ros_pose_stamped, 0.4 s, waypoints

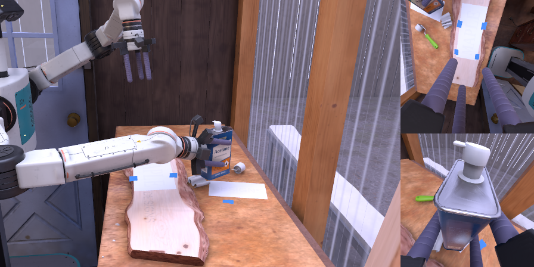R 803 -345 162, 81 49 -32, 49 -29 82, 67. L 554 -138 356, 13 -13 -98, -91 -40 -7, 58. Camera 551 -1428 640, 16 92 -35, 99 -15 4
right_pose: {position: {x: 0.8028, y: -0.3454, z: 0.1617}, orientation: {x: 0.569, y: 0.578, z: 0.567, w: 0.144}}
right_gripper: {position: 0.0666}
left_pose: {position: {x: 0.5540, y: -0.1383, z: 0.3564}, orientation: {x: 0.833, y: -0.546, z: 0.091, w: 0.019}}
left_gripper: {position: 0.0581}

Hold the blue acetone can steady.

right_pose: {position: {x: 0.8026, y: -0.3442, z: 0.1621}, orientation: {x: 0.568, y: 0.578, z: 0.567, w: 0.144}}
right_gripper: {position: 0.0464}
left_pose: {position: {x: 0.5538, y: -0.1381, z: 0.3566}, orientation: {x: 0.833, y: -0.546, z: 0.091, w: 0.019}}
